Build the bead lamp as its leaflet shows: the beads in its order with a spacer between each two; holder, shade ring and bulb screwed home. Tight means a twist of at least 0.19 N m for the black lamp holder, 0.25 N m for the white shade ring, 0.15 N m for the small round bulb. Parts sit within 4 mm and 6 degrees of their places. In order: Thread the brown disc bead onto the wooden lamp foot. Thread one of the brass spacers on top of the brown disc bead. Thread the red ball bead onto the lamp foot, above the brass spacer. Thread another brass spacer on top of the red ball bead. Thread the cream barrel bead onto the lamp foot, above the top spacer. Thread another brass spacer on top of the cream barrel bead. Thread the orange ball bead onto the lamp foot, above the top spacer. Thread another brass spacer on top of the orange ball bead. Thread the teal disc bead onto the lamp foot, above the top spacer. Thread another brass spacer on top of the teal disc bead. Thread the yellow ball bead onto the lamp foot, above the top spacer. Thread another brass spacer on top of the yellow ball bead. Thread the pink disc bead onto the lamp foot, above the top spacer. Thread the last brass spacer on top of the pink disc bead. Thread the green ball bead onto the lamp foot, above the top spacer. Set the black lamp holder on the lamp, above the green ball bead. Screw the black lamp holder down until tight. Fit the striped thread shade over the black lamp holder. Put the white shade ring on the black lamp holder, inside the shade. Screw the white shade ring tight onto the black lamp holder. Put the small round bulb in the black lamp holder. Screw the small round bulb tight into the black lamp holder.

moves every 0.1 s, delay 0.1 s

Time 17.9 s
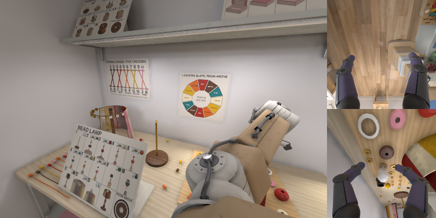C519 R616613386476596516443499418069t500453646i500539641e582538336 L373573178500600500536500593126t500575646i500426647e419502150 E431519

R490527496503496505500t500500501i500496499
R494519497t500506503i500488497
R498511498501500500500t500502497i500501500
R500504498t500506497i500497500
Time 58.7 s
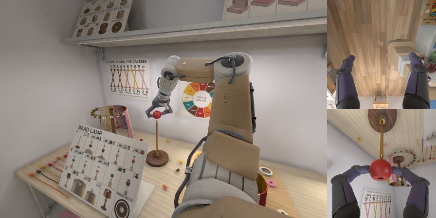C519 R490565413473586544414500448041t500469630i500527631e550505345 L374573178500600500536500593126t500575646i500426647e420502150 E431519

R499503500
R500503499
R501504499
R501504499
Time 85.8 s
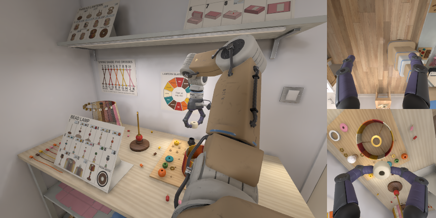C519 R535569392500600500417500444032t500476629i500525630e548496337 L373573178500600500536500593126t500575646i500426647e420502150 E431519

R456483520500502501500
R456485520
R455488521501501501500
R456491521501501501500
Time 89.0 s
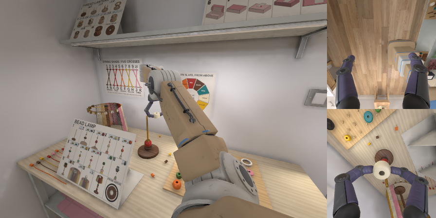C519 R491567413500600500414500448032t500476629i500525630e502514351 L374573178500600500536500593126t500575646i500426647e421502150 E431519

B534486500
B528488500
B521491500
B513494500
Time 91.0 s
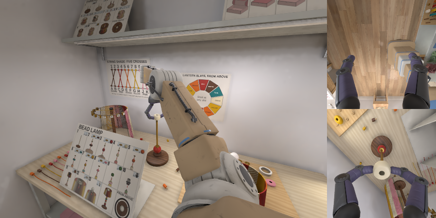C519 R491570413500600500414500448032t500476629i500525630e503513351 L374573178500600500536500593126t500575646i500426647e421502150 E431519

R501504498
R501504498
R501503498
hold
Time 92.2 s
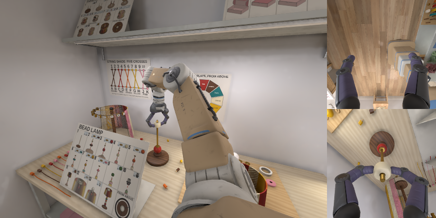C519 R492582413494599510414500449031t500477629i500525630e521511354 L374573178500600500536500593126t500575646i500426647e421502149 E431519

R500522498514500508500
R499530498511500506500
R499539498506500504500
R499543498
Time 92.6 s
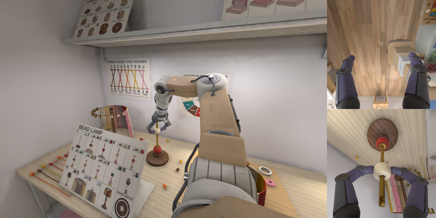C519 R491592414483594530414500449031t500477629i500525630e543521357 L374573178500600500536500593126t500575646i500426647e420502150 E431519

R500540498
R500534498
R501522498
R501513498
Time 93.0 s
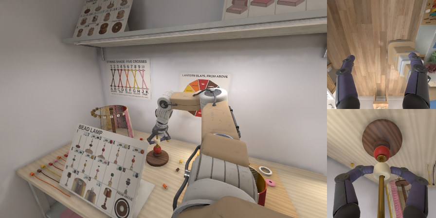C519 R491609414481593531414500449031t500477629i500525630e546532360 L373573178500600500536500593126t500575646i500426647e420502150 E431519

R501505498
hold
hold
R501498498
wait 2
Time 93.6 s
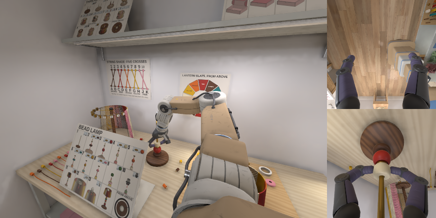C519 R491613414481593531414500449031t500477629i500524630e546534360 L373573178500600500536500593126t500575646i500426647e420502150 E431519

hold
Rt500506498i500489496
Rt500503499i500495498
Rt500499500i500501500
Rt500498500i500503500
Rt500496501i500505500
Rt500493500i500507500
Rt500493501i500505501
Rt500496500
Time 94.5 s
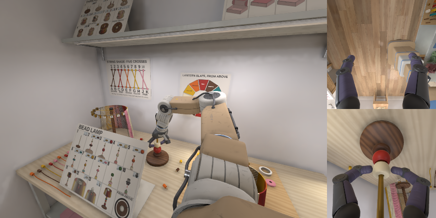C519 R491613413481593531414500449041t500471630i500529630e546534360 L373573178500600500536500593126t500575646i500426647e420502150 E431519

hold
R504494493
R508489487
R517482479501500500500
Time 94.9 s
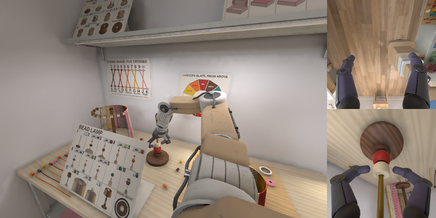C519 R491612412481593531414500449048t500467630i500532631e547533360 L374573178500600500536500593126t500575646i500426647e420502150 E431519

R528477473
R539480475500501500500
R548486480500502500500
R552493486499503500500
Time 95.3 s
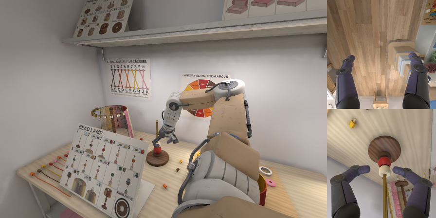C519 R500605405481593533414501449048t500467630i500532631e558522352 L374573178500600500536500593126t500575646i500426647e420502150 E431519

R553496490499504500500
R552497493500503500500
R552498494500503500500
R554500495500504500500
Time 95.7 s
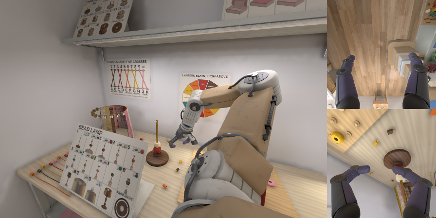C519 R524603400482592534411500454048t500467630i500532631e571516339 L373573178500600500536500593126t500575646i500426647e420502150 E431519

R553501496500504500500
R552501497500504500500
R553502498501504500500
R553502499501504500500
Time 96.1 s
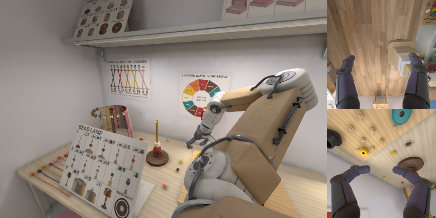C519 R547604398484592535409500459048t500467630i500532631e579515328 L373573178500600500536500593126t500575646i500426647e420502150 E431519

R552501499501505500500
R553501499501505500500
R552502499501505500500
R553502500501505499500
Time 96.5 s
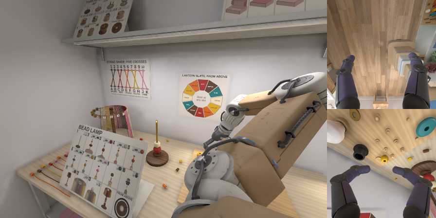C519 R569606399485592537407499464048t500467630i500532631e584517322 L373573178500600500536500593126t500575646i500426647e420502151 E431519

R553502500501506499500
R552503501501506500500
R553504501501506500500
R552507501501506499500
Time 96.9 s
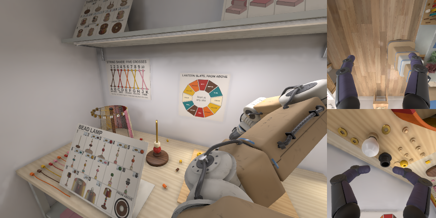C519 R592607400488591539404499472048t500467630i500532631e587521321 L373573178500600500536500593126t500575646i500426647e420502151 E431519

R551510501501506499500
R545518501501506500500
R538528501501507499500
R526532501501505499500
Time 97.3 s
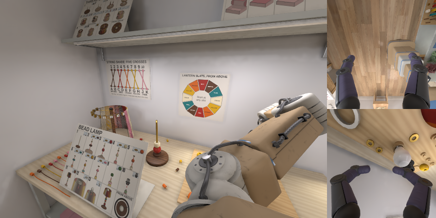C519 R613613400491591541402499480048t500467630i500532631e588531326 L373573178500600500536500593126t500575646i500426647e419502151 E431519

R514530500501503499500
R505522500
R501514499
R500506499
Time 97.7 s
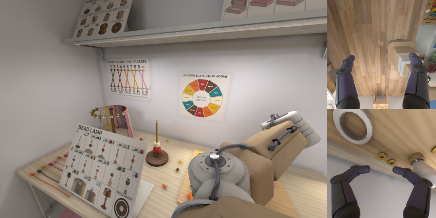C519 R621625401493591542401500485048t500467630i500532631e588543329 L373573178500600500536500593126t500575646i500426647e419502150 E431519

R500502499
R501499499
hold
Rt500503501i500497500
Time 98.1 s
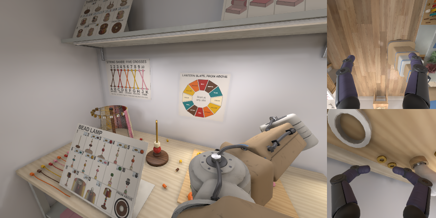C519 R621628401494591542401500485048t500467630i500532631e588545330 L373573178500600500536500593126t500575646i500426647e419502151 E431519

R500502500t500504501i500495500
R500507501t500504500
R499509501t500505500i500495500
R499508500t500503499i500497499
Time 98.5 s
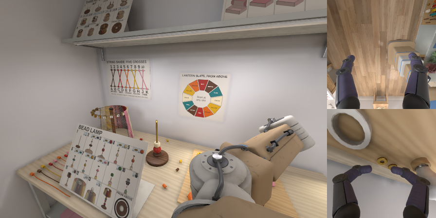C519 R621630401494591542401500485040t500471630i500528631e587546331 L373573178500600500536500593126t500575646i500426647e419502151 E431519

R500507499t500502500i500497500
R501505499t500501499i500496498
R501504498t500501500i500499500
R501503498t500501499i500496499
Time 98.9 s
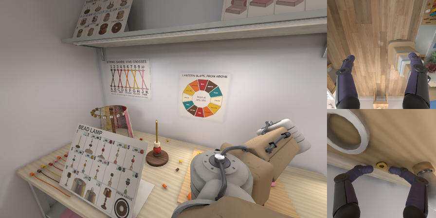C519 R621633402494591542401500485033t500474630i500524630e587549331 L373573178500600500536500593126t500575646i500426647e419502151 E431519

R500501499t500500501i500501501
hold
R500499499t500500501
Ri500502501
Rt500503500i500498501
R500500499t500505500i500496501
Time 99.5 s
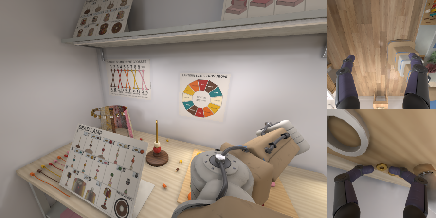C519 R621634402494591542401500485031t500475630i500523630e587550332 L373573178500600500536500593126t500575646i500426647e419502151 E431519

hold
Rt500503500i500495500
Rt500502500i500495500
Rt500502500
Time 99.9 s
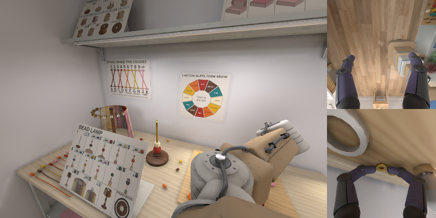C519 R621634402494591542401500485022t500480630i500519630e587550332 L373573178500600500536500593126t500575646i500426647e420502151 E431519

Rt500500501i500501501
Rt500500499i500498499
Rt500501499i500496498
Rt500502499i500494498
R501496499i500495499
R501490499
R499476499t500504499i500495498
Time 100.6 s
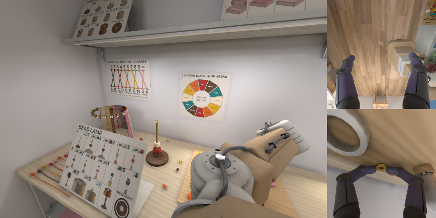C519 R621634402494591542401500485020t500480630i500517630e587550332 L373573178500600500536500593126t500575646i500426647e419502151 E431519

R497462498t500503499i500496499
R492453498t500504498i500495498
R486451498500499501500i500494498
R478452499500498501500t500505498i500493497
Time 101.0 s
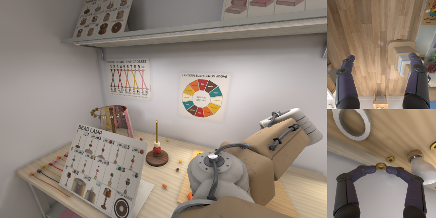C519 R620623401495591542401501485019t500481630i500517630e588538328 L373573178500600500536500593126t500575646i500426647e419502150 E431519

R471455500i500491496
R465459501500498501500t500506497i500490495
R462463501500498501500t500507497
R458466502500498501500t500507496i500490495
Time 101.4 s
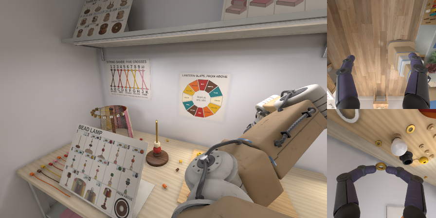C519 R609603402494591542401501484019t500481630i500517631e586522322 L373573178500600500536500593126t500575646i500426647e419502151 E431519

R457469503500497501500
R456472503500497501500
R455473504500497501500e493488499
R455474505500497502500e494492502
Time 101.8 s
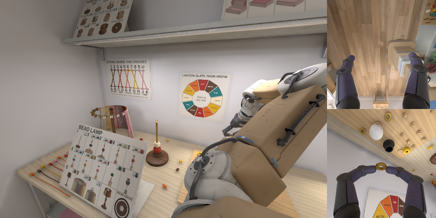C519 R588588403493591541402501480019t500481630i500517631e582511319 L373573178500600500536500593126t500575646i500426647e420502151 E431519

R454475505500497502500
R454477505500496501500
R454477505500495500500e491497511
R453477505500495501500t500506497e494505516
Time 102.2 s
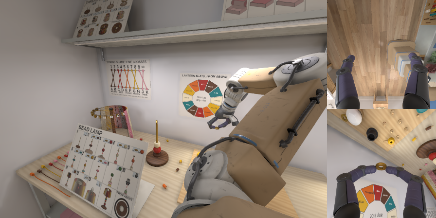C519 R571579405490591541403500476019t500481630i500517631e578507321 L373573178500600500536500593126t500575646i500426647e420502150 E431519

R453479506500495501500e493507520
R453480506500495501500e488504522
R451481505500494501500t500507496e481497521
R451483505500494500500e476491518
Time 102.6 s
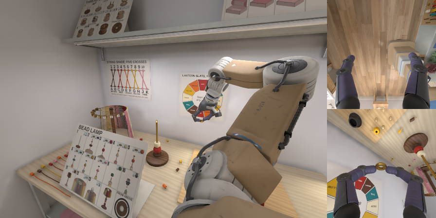C519 R547569409487591540405500469019t500481630i500517631e574508328 L373573178500600500536500593126t500575646i500426647e420502150 E431519

R450484505500494500500t500505497i500492496
R451487504500494501500t500504498i500494497
R451489504500494501500t500505497i500493496
R450492504500493501500t500504498i500493497
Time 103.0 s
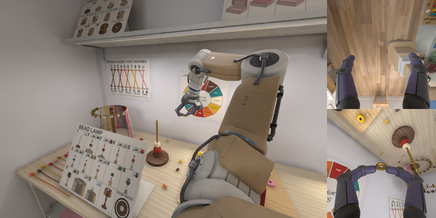C519 R526563411484591539408501461019t500481630i500517631e563504336 L373573178500600500536500593126t500575646i500426647e420502150 E431519

R448495504500493501500i500495498
R451499503501493501500i500494497
R455503502501493501500t500505497i500493496
R464508502i500492496
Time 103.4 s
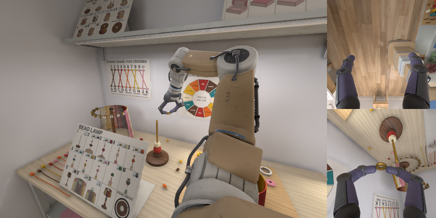C519 R503561413480591537413501452019t500481630i500517631e550501342 L373573178500600500536500593126t500575646i500426647e420502150 E431519

R474511501t500506497i500491495
R484511500i500491496
R493508499t500505497i500492496
R499504498t500503498i500495498
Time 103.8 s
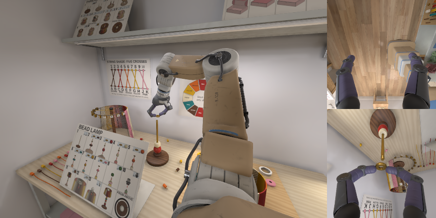C519 R491566414479591536414500449019t500481630i500517631e543503346 L374573178500600500536500593126t500575646i500426647e420502150 E431519

hold
hold
hold
hold
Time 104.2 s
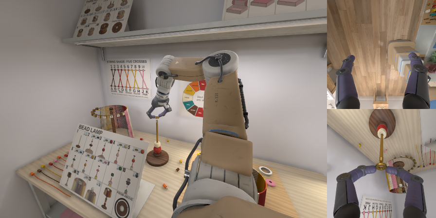C519 R490568414478591536414500449019t500481630i500517631e543504347 L373573178500600500536500593126t500575646i500426647e420502150 E431519

hold
R500498499
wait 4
R502500499
R502502499
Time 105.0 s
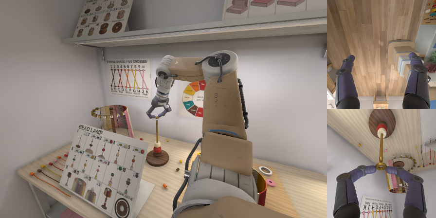C519 R490568414478591536414500449019t500481630i500517631e543504347 L374573178500600500536500593126t500575646i500426647e420502150 E431519

R501504499
R501503498
R501503498
R501503498
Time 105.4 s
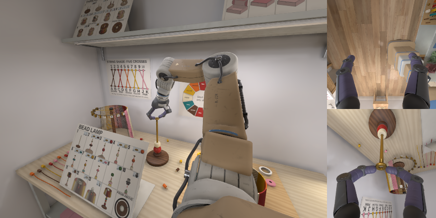C519 R490570414478591536414500449019t500481630i500517631e543505347 L374573178500600500536500593126t500575646i500426647e420502150 E431519

R501503499
R501503499
R501503498
R501503498i500494497
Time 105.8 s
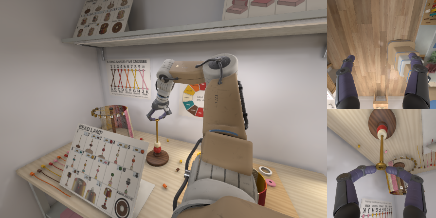C519 R490571414478591536414500449019t500481630i500517631e544506348 L374573178500600500536500593126t500575646i500426647e420502150 E431519

Rt500503499i500495497
hold
hold
R501510498
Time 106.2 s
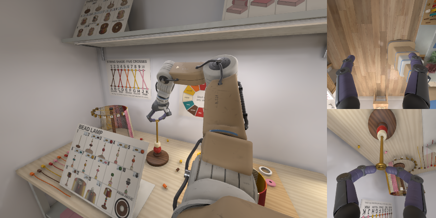C519 R490573414478591536414500449019t500481630i500517631e544506348 L374573178500600500536500593126t500575646i500426647e420502150 E431519

R501522499
R501532499
R501538499
R501541499
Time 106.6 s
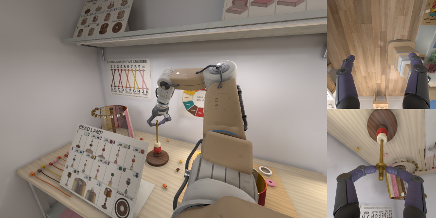C519 R490582414478591536414500449019t500481630i500517630e546511351 L374573178500600500536500593126t500575646i500426647e420502150 E431519

R501541498
R501537498
R501531498i500494497
R501520498500499500500t500504498i500493497
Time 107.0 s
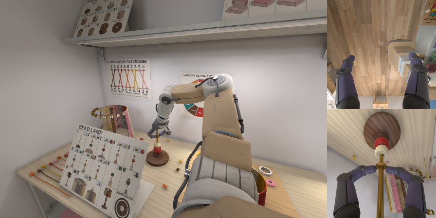C519 R490600414478591536414500449019t500481630i500517630e547521356 L374573178500600500536500593126t500575646i500426647e420502150 E431519

R501511498t500503498i500495498
R501504498
R501500498e498498500
hold
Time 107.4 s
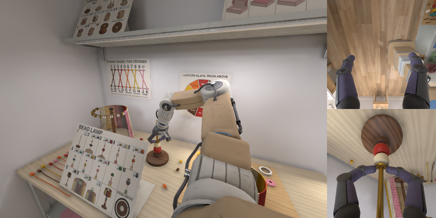C519 R490607414478591536415500448019t500481630i500517630e547524357 L373573178500600500536500593126t500575646i500426647e420502150 E431519

hold
Rt500502499i500496498
Rt500501500i500499500
Rt500499500i500501500
